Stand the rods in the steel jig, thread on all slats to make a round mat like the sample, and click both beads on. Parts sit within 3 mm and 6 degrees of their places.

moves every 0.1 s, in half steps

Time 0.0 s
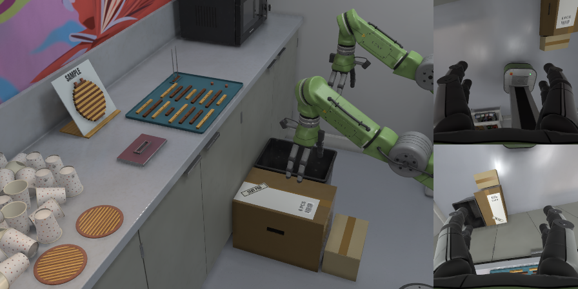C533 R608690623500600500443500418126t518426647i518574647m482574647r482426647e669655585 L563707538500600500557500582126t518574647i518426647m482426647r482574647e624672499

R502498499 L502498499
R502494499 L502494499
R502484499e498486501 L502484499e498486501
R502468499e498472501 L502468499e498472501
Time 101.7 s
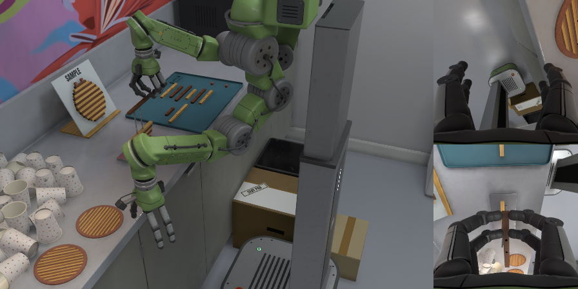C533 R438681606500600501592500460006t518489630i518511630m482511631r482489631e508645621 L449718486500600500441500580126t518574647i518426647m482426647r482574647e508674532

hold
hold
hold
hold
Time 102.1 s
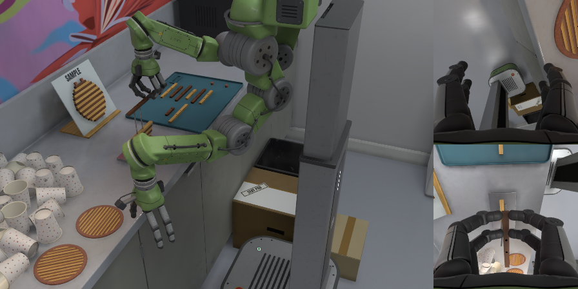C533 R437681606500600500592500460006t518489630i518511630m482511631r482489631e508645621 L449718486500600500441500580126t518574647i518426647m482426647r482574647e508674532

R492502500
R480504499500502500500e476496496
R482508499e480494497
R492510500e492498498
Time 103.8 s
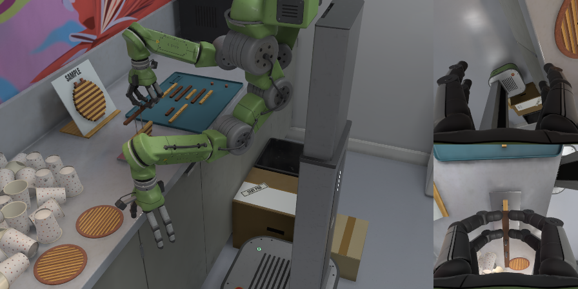C533 R434691605500600500591500459006t518489630i518511630m482511631r482489631e506648621 L449718486500600500441500580126t518574647i518426647m482426647r482574647e508674532

R503570503
R504568501
R504558501
R502540501
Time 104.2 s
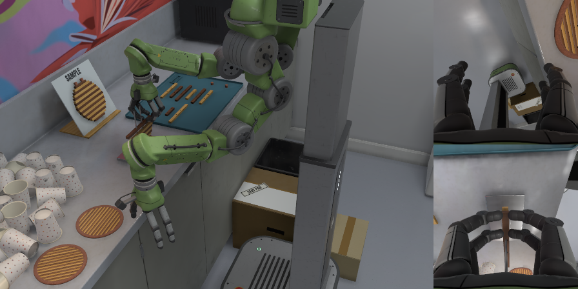C533 R434704606501600501591500459006t518489630i518511630m482511631r482489631e507657621 L449718486500600500441500580126t518574647i518426647m482426647r482574647e508674532

R502526501t500508494i500486491m500487492r500514492
R502510501t500503499i500495498m500495498r500505498
R504504501t500499500i500501500m500501500r500499500
Rt500498500
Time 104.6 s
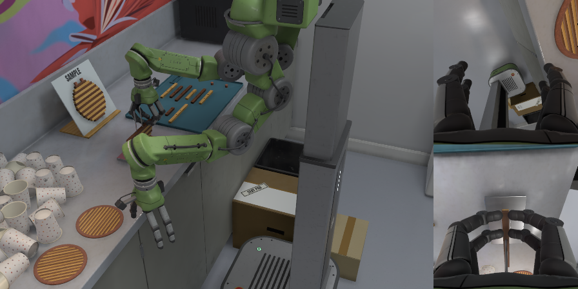C533 R434706605500600500591500459007t518488630i518511630m482511631r482488631e508659621 L449718486500600500441500580126t518574647i518426647m482426647r482574647e508674532

Rt500497500i500503500m500503500r500498500
Rt500497500i500503500m500503500r500497500
Rt500496500i500505500m500505500r500495500
hold
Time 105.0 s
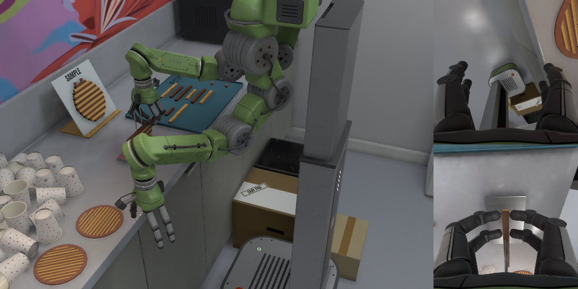C533 R434706605500600500591500459015t518484630i518515630m482515631r482485631e508659621 L449718486500600500441500580126t518574647i518426647m482426647r482574647e508674532

hold
hold
Rt500500501
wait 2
R512488524
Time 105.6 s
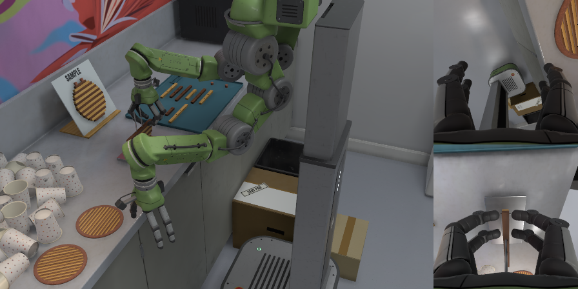C533 R434706606500600500591500459018t518483631i518517630m482517631r482483631e508659621 L449718486500600500441500580126t518574647i518426647m482426647r482574647e508674532

R524482550
R537492578
R545508595
R548520602
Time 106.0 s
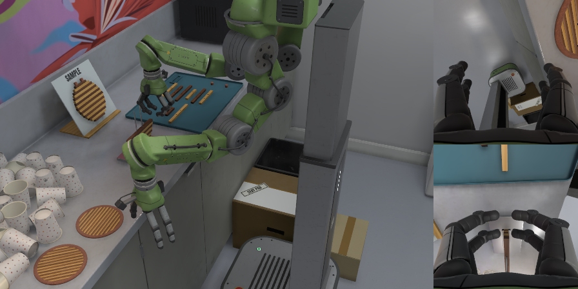C533 R441706622500600500591500459018t518483631i518517630m482517631r482483631e515661627 L449718486500600500441500580126t518574647i518426647m482426647r482574647e508674532

R547526604e548514538 Le498502499
R548530602
R548530602
R548530602502498499500
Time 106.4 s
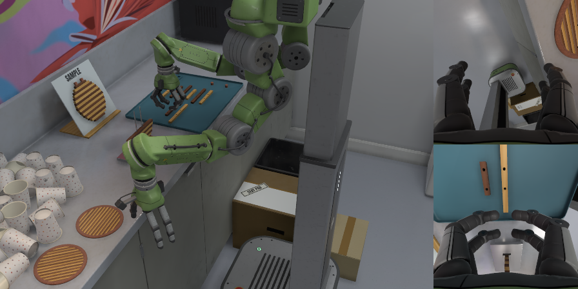C533 R451712643500600500591500459018t518483631i518517630m482517631r482483631e525665635 L449718486500600500441500580126t518574647i518426647m482426647r482574647e508674532

R547530604
R546534599
R542538592500500500500
R535538571
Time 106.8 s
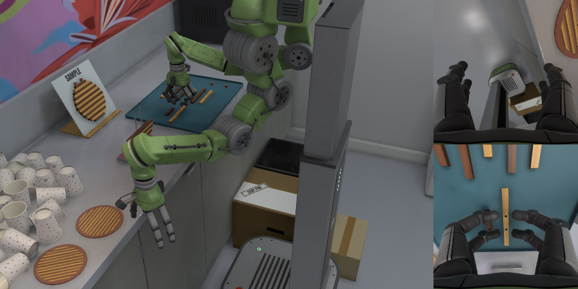C533 R459719662500600500592500460018t518483631i518517630m482517631r482483631e532669640 L449718486500600500441500580126t518574647i518426647m482426647r482574647e508674532

R524536550
R514522526
hold
hold
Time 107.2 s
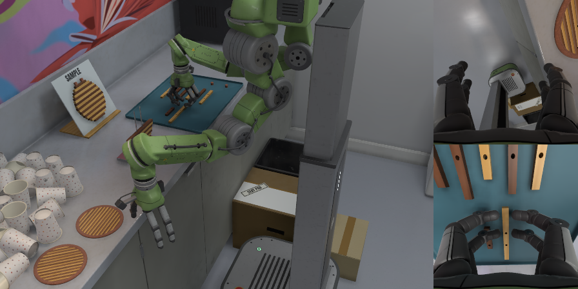C533 R461723667500600500592500460018t518483631i518517630m482517631r482483631e533671642 L449718486500600500441500580126t518574647i518426647m482426647r482574647e508674532

hold
hold
R502508501e498514499
R502514501
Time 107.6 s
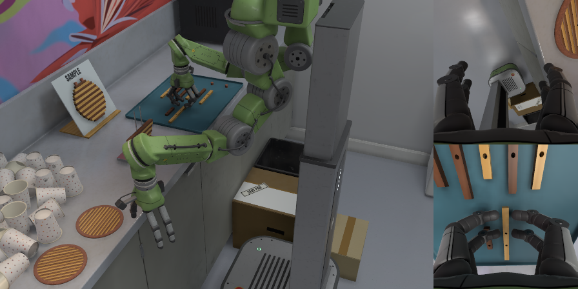C533 R461724667500600500592500460018t518483631i518517630m482517631r482483631e533672642 L449718486500600500441500580126t518574647i518426647m482426647r482574647e508675532

R502518499
R500514500
hold
R502504501
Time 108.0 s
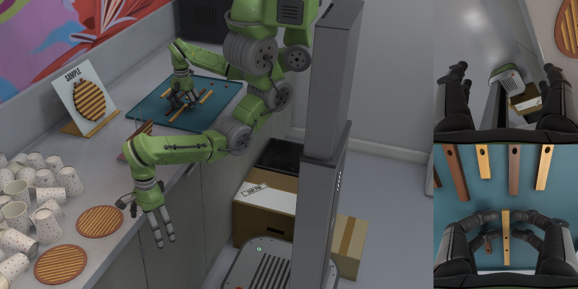C533 R461727667500600500592500460018t518483631i518517630m482517631r482483631e533674642 L449718486500600500441500580126t518574647i518426647m482426647r482574647e508675532

hold
Rt500505500i500495501m500495500r500505500
hold
Rt500505500i500495500m500495500r500505500
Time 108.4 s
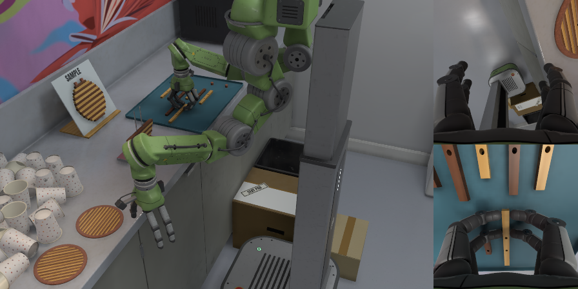C533 R461727667500600500592500460010t518487631i518513631m482513631r482487631e533674642 L449718486500600500441500580126t518574647i518426647m482426647r482574647e508675532

Rt500504500i500494500m500495500r500505500
Ri500494500m500495500r500505500
Rt500499499i500499499m500499499r500501499
Rt500502497i500494495m500494496r500505496
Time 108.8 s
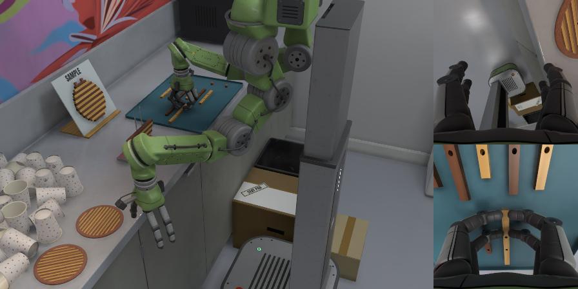C533 R461727667500600500592500460006t518488631i518511631m482511631r482489631e533674642 L449718486500600500441500580126t518574647i518426647m482426647r482574647e508675532

Rr500506496
R502500501t500503498
Rt500504498i500493496m500493496r500508496
Rm500492496
Rt500505497i500492495r500509495
